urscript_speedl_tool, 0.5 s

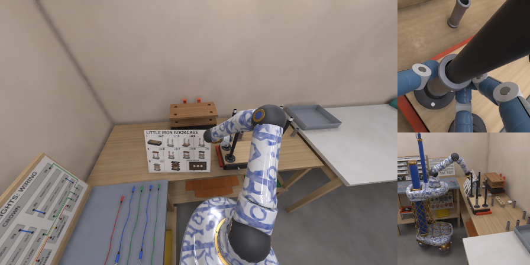R 209 675 588, 59 66 47, 61 0 -79, 16, tips 0 -36 146, 5 3 147, -5 3 148. Base. Head -6 46. Camera 1609, 0 72 70, 100 0 0

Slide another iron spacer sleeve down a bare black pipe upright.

speedl(in_tool([-0.015, 0.002, 0.013, 0.00, 0.00, 0.00]), a=5)
rq_move(217)
set_thumb([0.000, -0.021, 0.004])
set_index([0.018, 0.009, 0.012])
set_middle([-0.015, 0.009, 0.011])
set_base([0.000, 0.000, 0.000])
set_head([0.00, 0.00])
